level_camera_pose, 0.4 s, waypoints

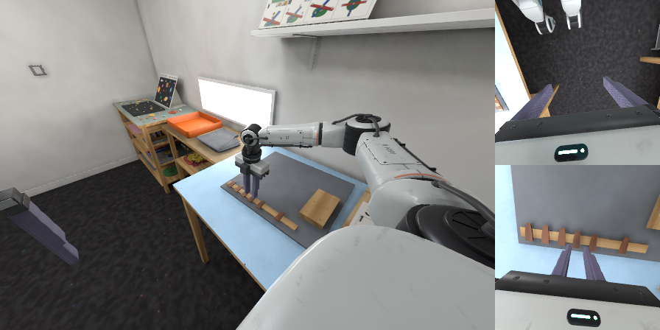R 15 485 494, 0 100 0, 73 0 -68, 30. L -331 265 84, 0 100 0, -71 0 -71, 128. Base. Head -45 35. Camera 1353, 0 57 82, 100 0 0
R504621374500600500573500432030 L417566271500600500429500429128 B500500500 E500500

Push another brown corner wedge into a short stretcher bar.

R503631374500600500574500432030
